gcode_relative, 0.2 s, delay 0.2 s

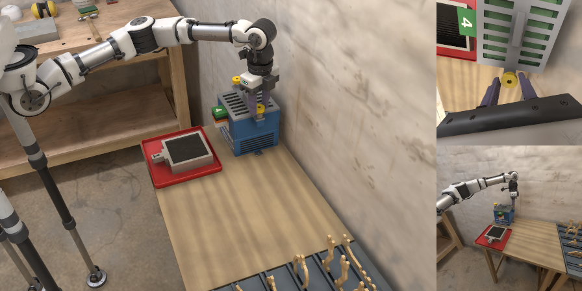R 866 -37 182, -1 -1 -100, 83 56 -2, 39. Base. Camera 653 -978 865, 7 76 -65, 99 -14 -6

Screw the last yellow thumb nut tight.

G91 G1 X-0.7 Y-0.1 Z0.1 A-0.2 B-0.3 C-23.2 S22.3
